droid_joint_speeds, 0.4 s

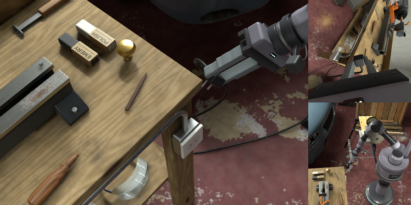R joints 123 49 114 71 58 -87, -48 -485 973, 56 -53 -63, 51 -39 77, 35. Torso joints 231. Camera 383 -160 1718, -33 -43 -84, -69 72 -9

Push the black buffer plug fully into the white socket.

[0.24, 0.26, -0.08, 0.06, 0.31, 0.18, 0.77, 0.000]
